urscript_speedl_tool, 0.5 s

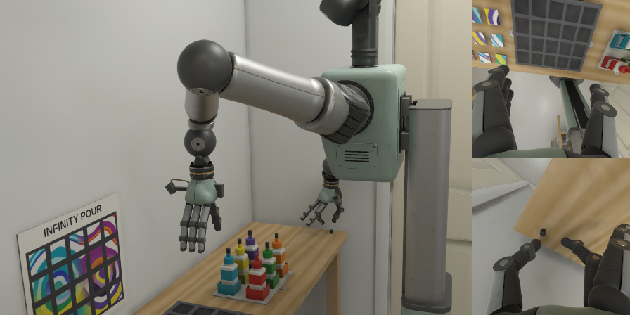R 339 691 2033, -5 99 15, -96 0 -30, 32, tips 0 -26 145, 23 99 132, 0 24 147, -23 102 129. L -94 450 1246, 0 100 0, 37 0 93, 126, tips 0 76 145, 23 -74 147, 0 -74 147, -23 -74 147. Base. Camera 1575, -1 20 98, 100 4 0

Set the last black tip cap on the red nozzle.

speedl(in_tool([-0.018, -0.030, 0.016, 0.00, 0.00, 0.01]), a=5) # right
rq_move(189) # right
set_thumb([0.000, 0.000, 0.000]) # right
set_index([0.000, 0.003, 0.000]) # right
set_middle([0.000, 0.000, 0.000]) # right
set_ring([0.000, 0.000, 0.000]) # right
speedl(in_tool([0.000, 0.000, 0.000, 0.00, 0.00, 0.00]), a=5) # left
rq_move(0) # left
set_thumb([0.000, 0.000, 0.000]) # left
set_index([0.000, 0.000, 0.000]) # left
set_middle([0.000, 0.000, 0.000]) # left
set_ring([0.000, 0.000, 0.000]) # left
set_base([0.000, 0.000, 0.000])
